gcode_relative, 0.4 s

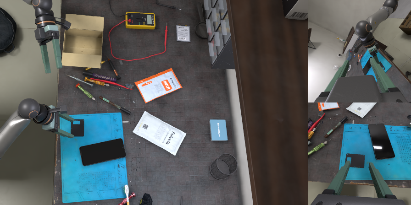R 604 -156 52, 56 -1 -83, -1 -100 0, 53. L 548 -2 242, 18 -95 -27, -58 12 -81, 61. Camera 652 -666 1574, 16 37 -91, 99 -5 16

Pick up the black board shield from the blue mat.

T1 G91 G1 X2.9 Y1.1 Z-7.2
T2 G91 G1 X-0.1 Y-0.1 Z0.0 A-0.1 B0.0 C0.1 S61.0
